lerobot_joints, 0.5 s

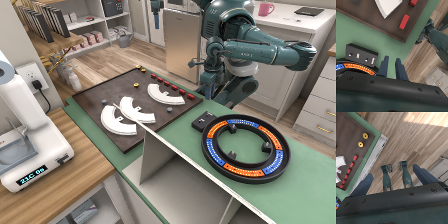R joints 119 18 -92 90 -62 97 -107, 416 -28 234, 0 0 -100, 0 -100 0, 110. L joints 95 121 -86 131 93 -98 -29, 204 472 72, 0 0 -100, -62 -78 0, 20. Torso joints 305. Base. Camera 380 1133 559, 1 -76 -65, -100 4 -5
{"right_j1.pos": 119.3, "right_j2.pos": 18.3, "right_j3.pos": -92.1, "right_j4.pos": 90.2, "right_j5.pos": -62.0, "right_j6.pos": 96.8, "right_j7.pos": -106.8, "right_grip.pos": 100, "left_j1.pos": 94.9, "left_j2.pos": 121.1, "left_j3.pos": -86.2, "left_j4.pos": 131.0, "left_j5.pos": 93.4, "left_j6.pos": -97.7, "left_j7.pos": -28.6, "left_grip.pos": 18, "t1.pos": 304.8, "forward.pos": 0.0, "left.pos": 0.0, "turn_left.pos": 0.0}

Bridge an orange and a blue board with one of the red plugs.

{"right_j1.pos": 119.3, "right_j2.pos": 18.3, "right_j3.pos": -92.1, "right_j4.pos": 90.2, "right_j5.pos": -62.1, "right_j6.pos": 96.8, "right_j7.pos": -106.9, "right_grip.pos": 100, "left_j1.pos": 93.8, "left_j2.pos": 109.5, "left_j3.pos": -86.4, "left_j4.pos": 132.6, "left_j5.pos": 94.0, "left_j6.pos": -95.8, "left_j7.pos": -23.1, "left_grip.pos": 18, "t1.pos": 304.5, "forward.pos": 0.2, "left.pos": -0.1, "turn_left.pos": 0.0}
